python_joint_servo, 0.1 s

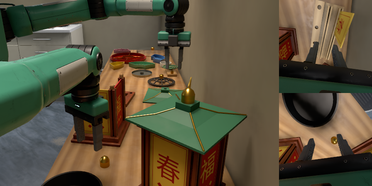R joints 89 41 -95 123 -94 85 -148, 459 -135 130, 0 1 -100, -77 64 1, 56. L joints 100 30 -97 73 99 -90 -63, 716 200 236, 1 -1 -100, 96 -26 2, 34. Torso joints 595. Base. Camera 582 -688 472, 1 93 -36, 100 -1 0
right.servo_j([1.560, 0.721, -1.662, 2.149, -1.634, 1.485, -2.586])
right.gripper.move(0.056)
left.servo_j([1.749, 0.530, -1.686, 1.270, 1.722, -1.573, -1.106])
left.gripper.move(0.034)
torso.move(0.595)
base.move(0.000, 0.000, 0.000)

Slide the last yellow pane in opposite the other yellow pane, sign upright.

right.servo_j([1.561, 0.721, -1.661, 2.150, -1.632, 1.486, -2.586])
left.servo_j([1.715, 0.470, -1.703, 1.087, 1.705, -1.541, -1.249])
